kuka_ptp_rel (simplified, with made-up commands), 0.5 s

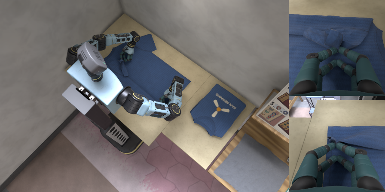R joints 32 41 -64 75 77 -106 -60, 281 -272 32, -73 0 -68, 0 100 0, 0, tips 18 -11 129, 19 5 128, -19 6 128, -19 -6 128. L joints 50 19 -76 41 81 -105 -68, 372 214 33, -72 0 -69, 0 100 0, 0, tips 19 9 128, 19 -5 127, -19 -4 127, -19 5 127. Torso joints 800. Base. Camera -104 -611 1700, 19 28 -94, 64 -76 -9

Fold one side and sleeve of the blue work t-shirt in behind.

R: GRIP(15.7)
R: SET_thumb({thumb_x 0.0, thumb_y -9.1, thumb_z 3.7})
R: SET_index({index_x 0.0, index_y 14.8, index_z 4.7})
R: SET_middle({middle_x 0.0, middle_y 13.4, middle_z 4.8})
R: SET_ring({ring_x 0.0, ring_y -13.3, ring_z 4.8})
L: GRIP(16.0)
L: SET_thumb({thumb_x 0.1, thumb_y 26.3, thumb_z 13.9})
L: SET_index({index_x 0.0, index_y -39.1, index_z 22.7})
L: SET_middle({middle_x 0.0, middle_y -36.7, middle_z 22.5})
L: SET_ring({ring_x 0.0, ring_y 36.6, ring_z 22.4})
